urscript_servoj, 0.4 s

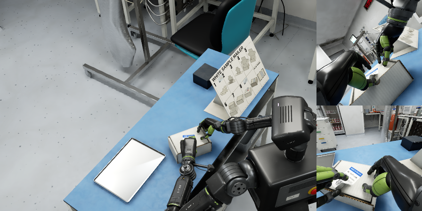R joints 61 8 -87 89 16 -48 108, 498 183 94, 5 64 -77, 99 6 11, 16, tips 15 25 124, 15 69 125, 7 43 74, -10 40 66, -21 39 59. L joints -16 56 -13 123 -28 -14 75, 448 242 105, 65 -24 -72, -67 26 -70, 15, tips 15 -26 125, 15 -68 126, 7 -44 74, -10 -40 66, -21 -39 59. Torso joints 455. Base. Camera -613 558 1593, 67 -11 -73, -27 -96 -11
servoj([1.0727, 0.1458, -1.5224, 1.5476, 0.2763, -0.8406, 1.8798]) # right
rq_move(212) # right
set_thumb([0.015, 0.025, 0.124]) # right
set_index([0.015, 0.069, 0.125]) # right
set_middle([0.007, 0.043, 0.074]) # right
set_ring([-0.010, 0.040, 0.066]) # right
set_little([-0.021, 0.039, 0.059]) # right
servoj([-0.2838, 0.9826, -0.2330, 2.1443, -0.4956, -0.2386, 1.3141]) # left
rq_move(215) # left
set_thumb([0.015, -0.026, 0.125]) # left
set_index([0.015, -0.068, 0.126]) # left
set_middle([0.007, -0.044, 0.074]) # left
set_ring([-0.010, -0.040, 0.066]) # left
set_little([-0.021, -0.039, 0.059]) # left
set_torso([0.455])
set_base([0.000, 0.000, 0.0000])

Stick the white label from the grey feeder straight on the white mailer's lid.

servoj([1.0581, 0.1425, -1.5338, 1.5329, 0.2578, -0.8383, 1.8800]) # right
rq_move(181) # right
set_thumb([0.002, 0.014, 0.124]) # right
set_middle([0.007, 0.044, 0.073]) # right
servoj([-0.1983, 1.1063, -0.3862, 2.1386, -0.8151, -0.3215, 1.7172]) # left
rq_move(213) # left
set_thumb([0.015, -0.025, 0.125]) # left
set_little([-0.021, -0.040, 0.059]) # left
